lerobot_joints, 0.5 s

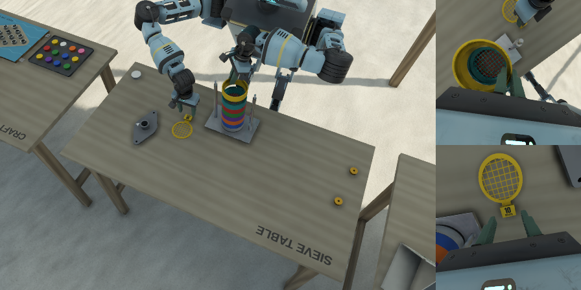R joints 135 39 -118 106 96 -69 60, 500 -198 57, 0 0 -100, 6 -100 0, 53. L joints 143 17 -89 112 103 -78 46, 407 -27 250, 16 -20 -97, -77 -64 0, 9. Torso joints 365. Base. Camera 1266 298 1241, -48 -21 -85, -42 91 1
{"right_j1.pos": 134.7, "right_j2.pos": 39.0, "right_j3.pos": -117.9, "right_j4.pos": 105.9, "right_j5.pos": 96.0, "right_j6.pos": -69.4, "right_j7.pos": 59.9, "right_grip.pos": 48, "left_j1.pos": 143.2, "left_j2.pos": 17.4, "left_j3.pos": -88.8, "left_j4.pos": 112.4, "left_j5.pos": 102.8, "left_j6.pos": -78.4, "left_j7.pos": 46.2, "left_grip.pos": 8, "t1.pos": 364.8, "forward.pos": 0.0, "left.pos": 0.0, "turn_left.pos": 0.0}

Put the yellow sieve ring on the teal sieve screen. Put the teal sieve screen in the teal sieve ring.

{"right_j1.pos": 131.5, "right_j2.pos": 38.5, "right_j3.pos": -118.7, "right_j4.pos": 105.5, "right_j5.pos": 93.0, "right_j6.pos": -67.1, "right_j7.pos": 60.4, "right_grip.pos": 48, "left_j1.pos": 142.1, "left_j2.pos": 17.4, "left_j3.pos": -90.0, "left_j4.pos": 113.9, "left_j5.pos": 100.4, "left_j6.pos": -77.2, "left_j7.pos": 47.7, "left_grip.pos": 0, "t1.pos": 364.8, "forward.pos": 0.0, "left.pos": 0.0, "turn_left.pos": 0.0}
